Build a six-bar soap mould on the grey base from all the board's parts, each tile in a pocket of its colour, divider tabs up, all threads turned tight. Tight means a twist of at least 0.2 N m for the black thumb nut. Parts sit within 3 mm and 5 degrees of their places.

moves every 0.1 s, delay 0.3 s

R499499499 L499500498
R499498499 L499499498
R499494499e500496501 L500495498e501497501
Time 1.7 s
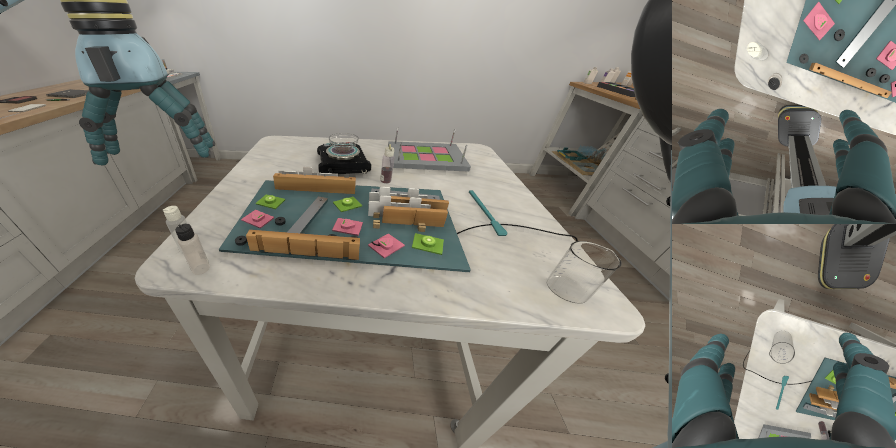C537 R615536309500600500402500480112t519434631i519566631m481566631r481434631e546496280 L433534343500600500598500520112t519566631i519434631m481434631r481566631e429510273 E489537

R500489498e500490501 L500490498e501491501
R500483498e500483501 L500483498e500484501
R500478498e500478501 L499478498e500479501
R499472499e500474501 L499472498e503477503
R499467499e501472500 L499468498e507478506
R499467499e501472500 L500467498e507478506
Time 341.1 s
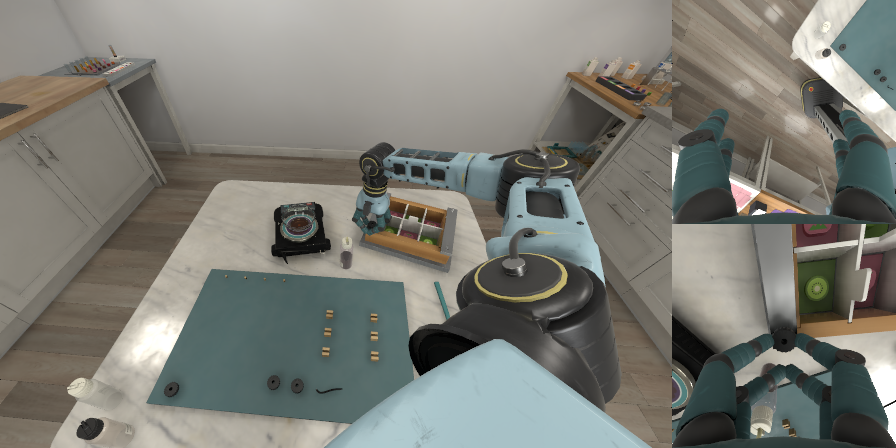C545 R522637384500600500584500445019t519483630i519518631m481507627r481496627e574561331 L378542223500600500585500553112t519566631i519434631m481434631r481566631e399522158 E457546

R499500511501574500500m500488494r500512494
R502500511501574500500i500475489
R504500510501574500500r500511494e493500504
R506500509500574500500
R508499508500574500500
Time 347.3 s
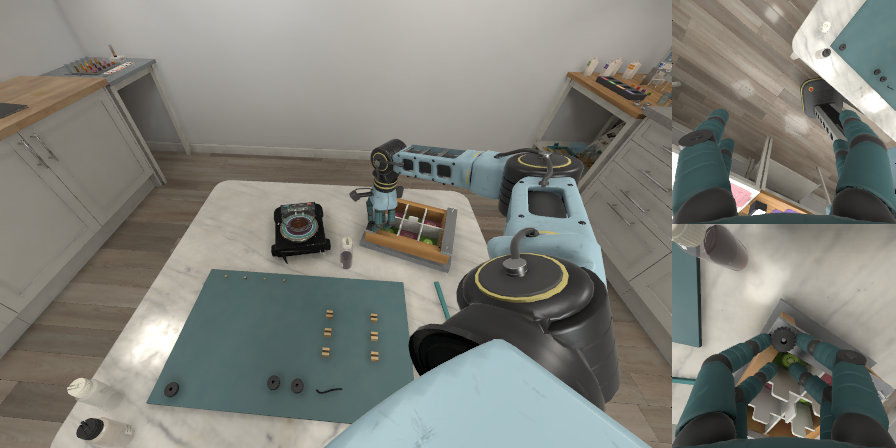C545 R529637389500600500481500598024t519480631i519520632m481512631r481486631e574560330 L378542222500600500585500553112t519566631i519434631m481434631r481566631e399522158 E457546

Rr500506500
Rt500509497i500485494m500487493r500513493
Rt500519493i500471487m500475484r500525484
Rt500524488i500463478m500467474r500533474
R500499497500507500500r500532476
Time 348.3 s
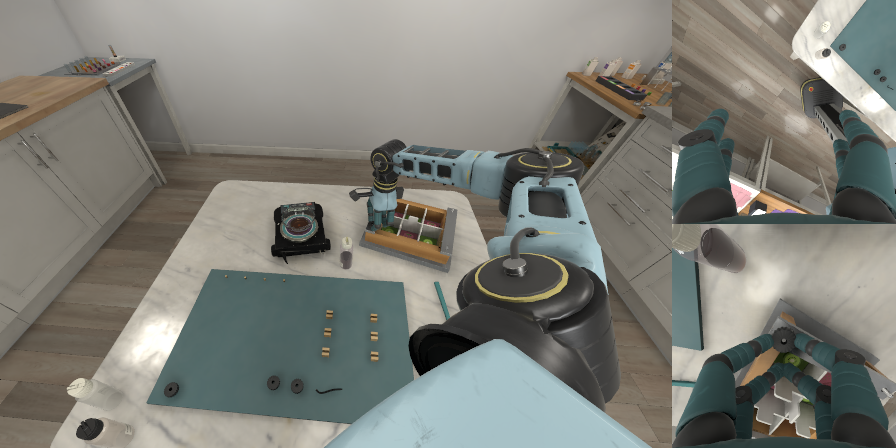C545 R529637388500600500489500599019t519483630i519517631m481504630r481495630e575560330 L378542222500600500585500553112t519566631i519434631m481434631r481566631e399522158 E457546

R493499490500574500500
R491499492500575500500
R490499494500575500500
R489499496501575500500
R489499499501575500500
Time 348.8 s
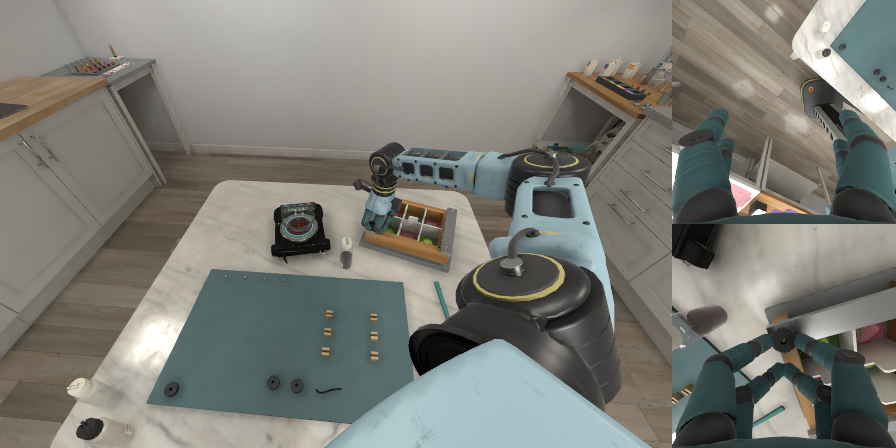C545 R528637384500600500571500571019t519483630i519517631m481504630r481495630e576559329 L378542223500600500585500553112t519566631i519434631m481434631r481566631e399522158 E457546

R489499501501575500500
R490499504500575501500e491503505
R491499506500575501500e490501506
R493499508500575500500e490502505
R495499509501575500500
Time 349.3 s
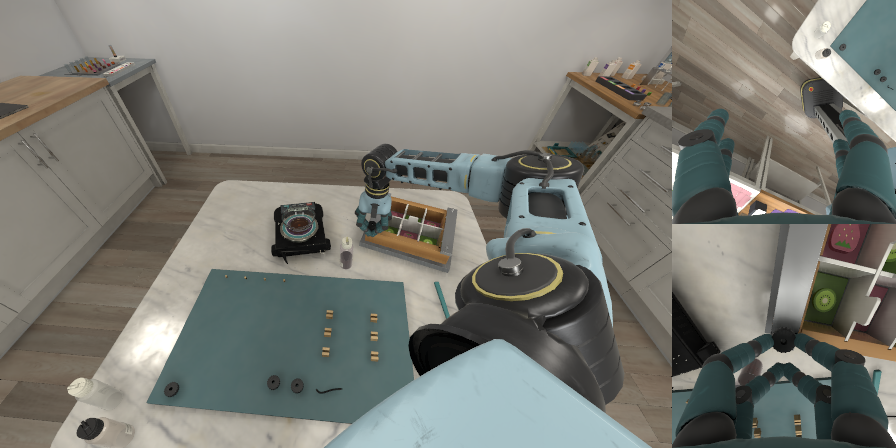C545 R523637383501600500596499472019t519483630i519517631m481504630r481495630e575561330 L378542223500600500585500553112t519566631i519434631m481434631r481566631e399522158 E457546

R497499510501575500500
R500499511501575500500
R502498511500575500500
R505498510500575500500
R505499508500562500500
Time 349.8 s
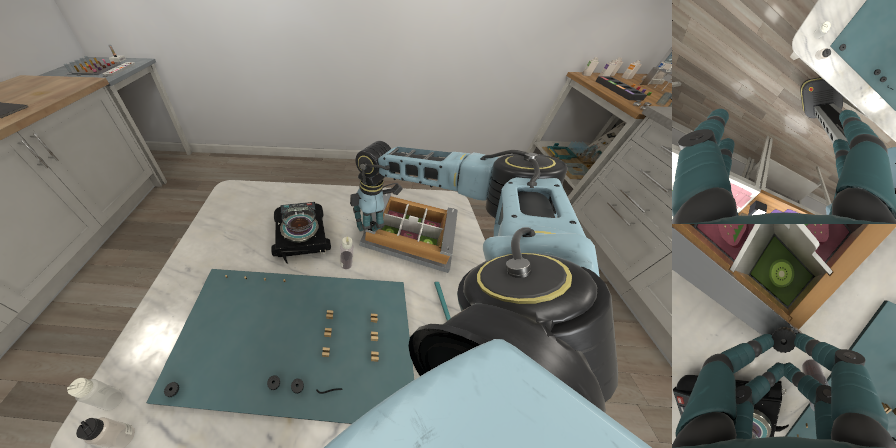C545 R520637387500600500521500402019t519483630i519517631m481504630r481495630e571562332 L378542222500600500585500553112t519566631i519434631m481434631r481566631e399522158 E457546

R504499504500539500500
hold
hold
R501498499501502500500
hold
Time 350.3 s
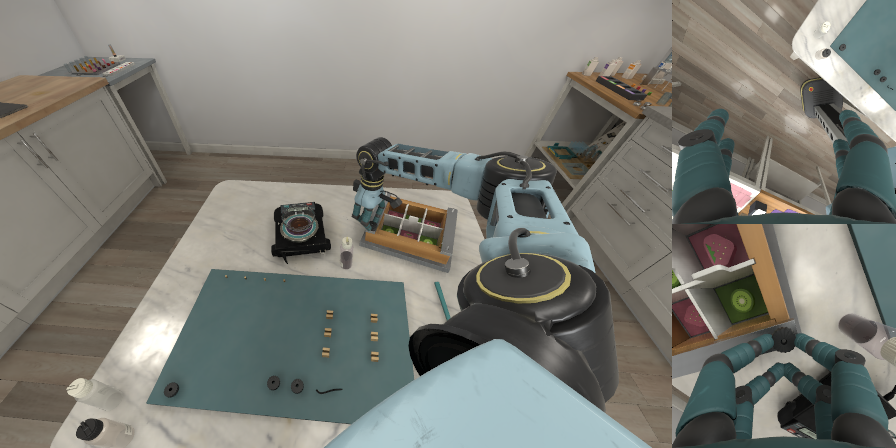C545 R521637391500600500434499425019t519483630i519517631m481504630r481495630e569564333 L378541222500600500585500553112t519566631i519434631m481434631r481566631e399522158 E457546

hold
hold
R502498500500514500500
R504498501500528500500
R506499502500542500500
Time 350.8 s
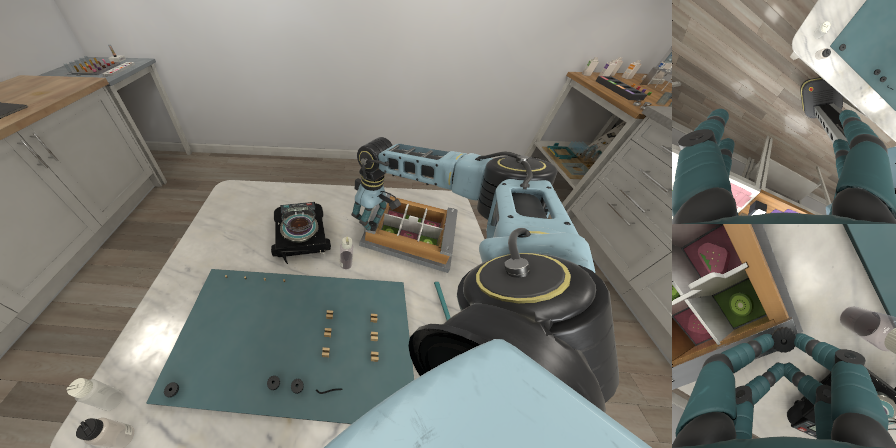C545 R521637391500600500430500429019t519483630i519517631m481504630r481495630e569563333 L378542222500600500585500553112t519566631i519434631m481434631r481566631e399522158 E457546

R508498502500550499500
R509498501500554499500
R509498500500553500500
R507498499500539500500
hold
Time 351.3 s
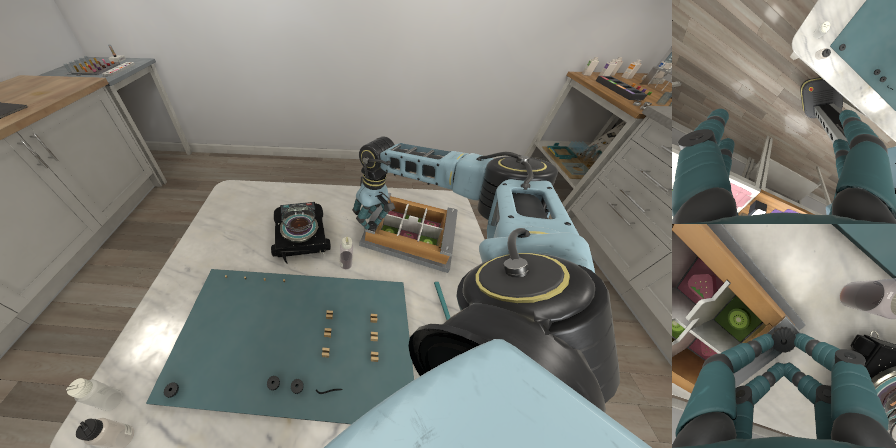C545 R523637392500600500408500461019t519483630i519517631m481504630r481495630e569564333 L378541222500600500585500553112t519566631i519434631m481434631r481566631e399522158 E457546

hold
hold
hold
hold
hold
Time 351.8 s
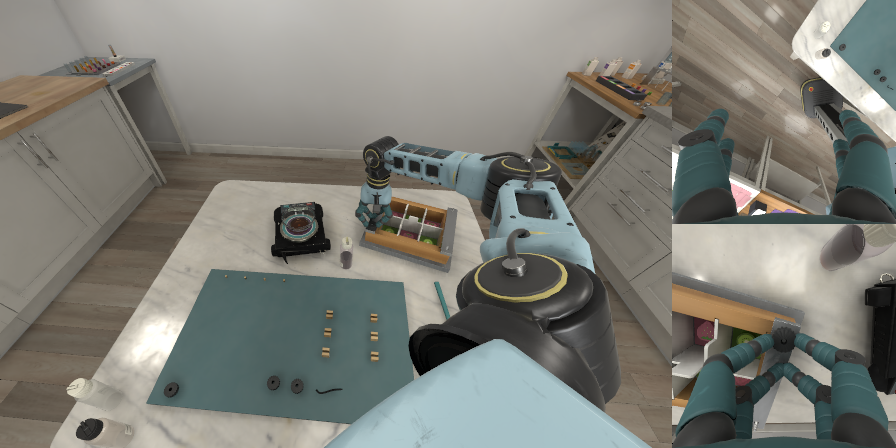C545 R525637392500600500400500510019t519483630i519517631m481504630r481495630e570563332 L378541222500600500585500553112t519566631i519434631m481434631r481566631e399522158 E457546

hold
R501497498
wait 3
R500497498500498500500t500517493i500471485m500474483r500525483
R499497498500493500500t500506498i500489496m500491495r500509495
R497497498500479500500t500499500i500501500m500501500r500499500
R495497497500463500500t500497500i500503500m500503500r500497500
R493498496500450500500t500495500i500504500m500505500r500496500
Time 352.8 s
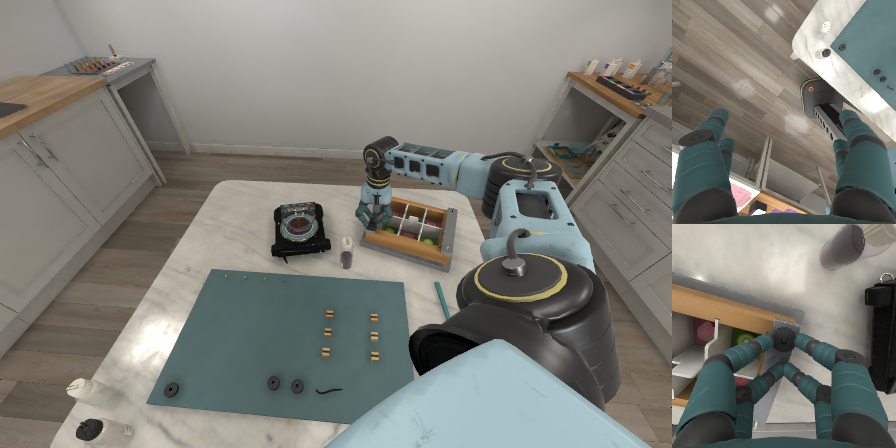C545 R525637392500600500400500509019t519483630i519518631m481504630r481494630e570563332 L378541222500600500585500553112t519566631i519434631m481434631r481566631e399522158 E457546

R491499495500442500500t500491500i500507499m500516500r500485500
R491499494500439500500t500494500
R492499493500437500500t500500501i500501500m500512500r500488500
R494499492500437500500m500506500
R496500490500437499500
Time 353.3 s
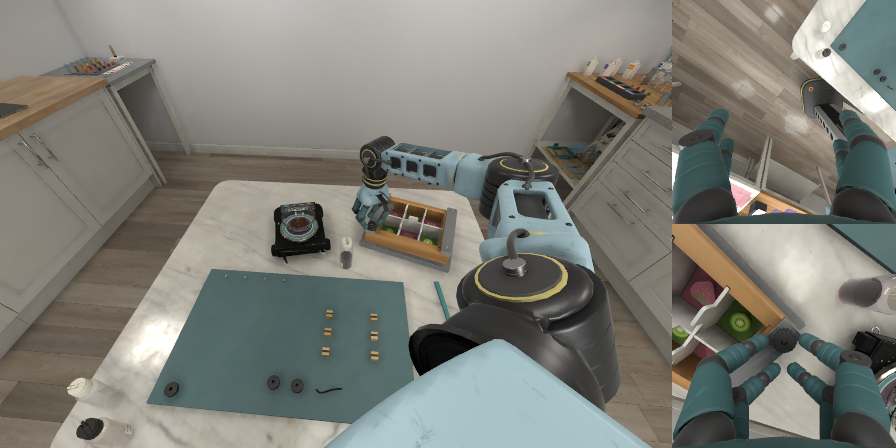C545 R523637392500600500412500452033t519475630i519524631m481514631r481485631e569564333 L378542222500600500585500553112t519566631i519434631m481434631r481566631e399522158 E457546

R498500489500437500500
R499499489500436500500i500499500
R500499489500436500500
R502499490500440500500
R502500492500457500500
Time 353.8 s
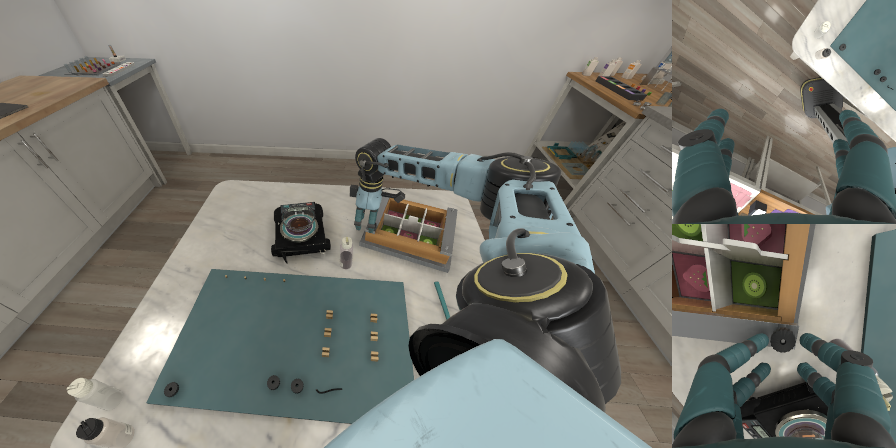C545 R520637388500600500484500401032t519477631i519524631m481523631r481477631e570563332 L378542222500600500585500553112t519566631i519434631m481434631r481566631e399522158 E457546

R502500495500476500500
hold
R500499499
hold
hold
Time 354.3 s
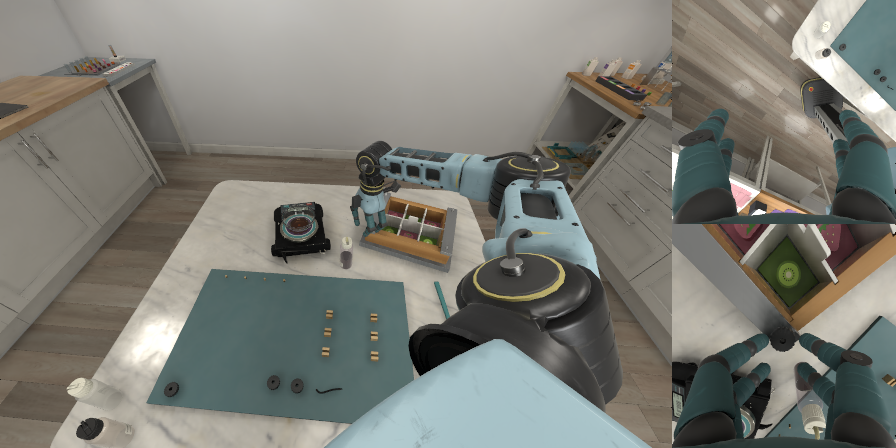C545 R521637385500600500547500412031t519477631i519524631m481523631r481476631e572562331 L378542223500600500585500553112t519566631i519434631m481434631r481566631e399522158 E457546

Rt500505500i500495500m500496500r500505500
hold
Rt500505500i500495500m500496500
Rt500501500i500495500m500496500r500505500
Ri500499500m500496500r500505500
Rm500496500
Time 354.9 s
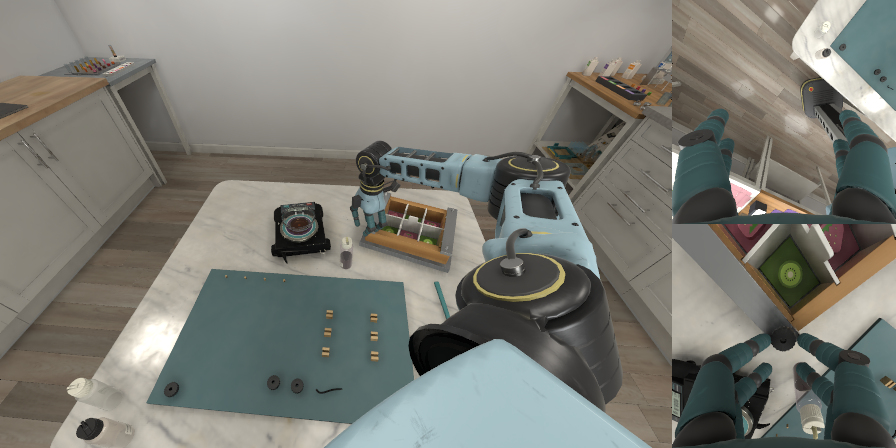C545 R521637385500600500548500412025t519480631i519521631m481521631r481479631e572562331 L378542222500600500585500553112t519566631i519434631m481434631r481566631e399522158 E457546

Rt500500499m500496500r500505500
Rm500496500r500505500
Rm500496500r500505500
Rm500496500r500505500
Rt500499500m500496500r500505500
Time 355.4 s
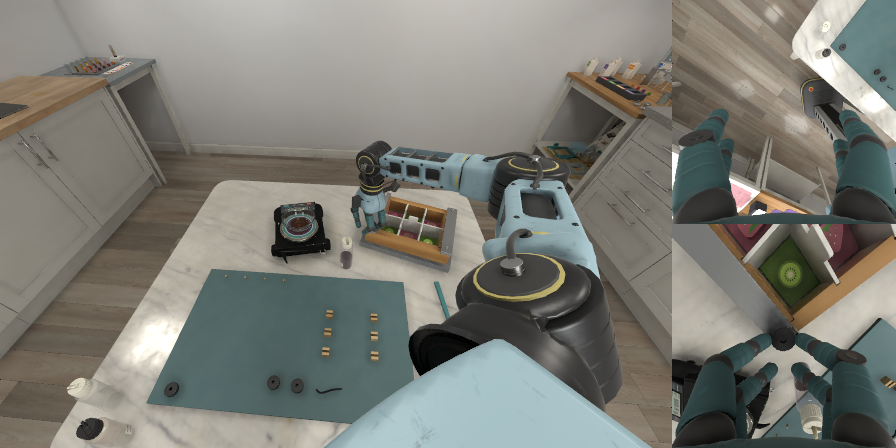C545 R520637385500600500548500412024t519480631i519519631m481515631r481486631e572562331 L378542222500600500585500553112t519566631i519434631m481434631r481566631e399522158 E457546

Rm500496500r500505500
Rm500501500r500503500
Rt500509497i500485494m500488494r500512493
Rt500519493i500472487m500476486r500524485
Rt500524489i500464479m500468478r500530477
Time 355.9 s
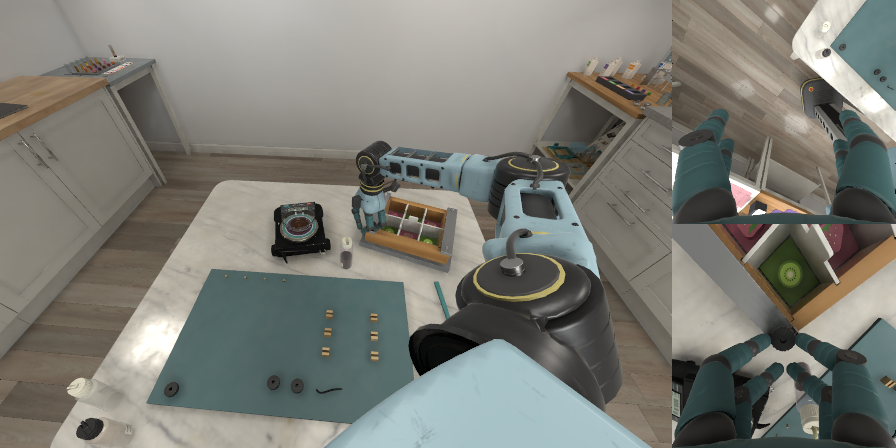C545 R520637385500600500548500412025t519479631i519519631m481510631r481493631e572562331 L378542223500600500585500553112t519566631i519434631m481434631r481566631e399522158 E457546

R500499500500508500500e498497502
R499499503500521500500i500465479r500529478
R499499505500535500500m500470479
R499499507500546500500
R500499508500552500500
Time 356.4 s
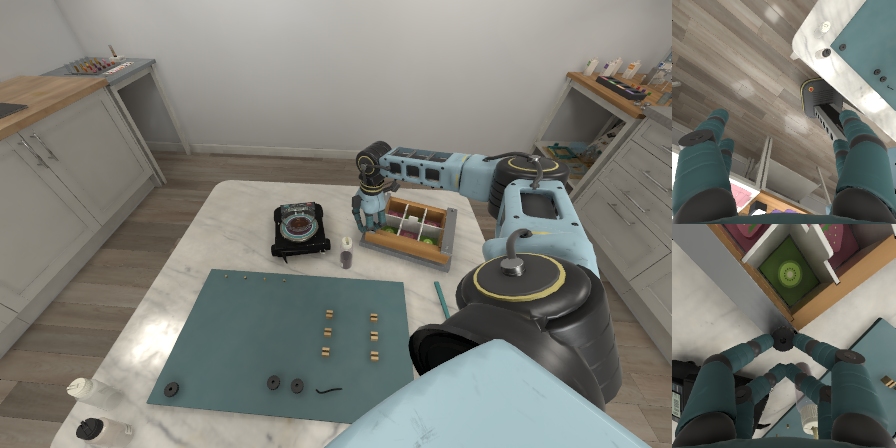C545 R520637385500600500546500411019t519482630i519517630m481507629r481497629e572562332 L378541223500600500585500553112t519566631i519434631m481434631r481566631e399522158 E457546

R501499508501555500500
R502499507501547500500
R502499504501530500500
hold
hold
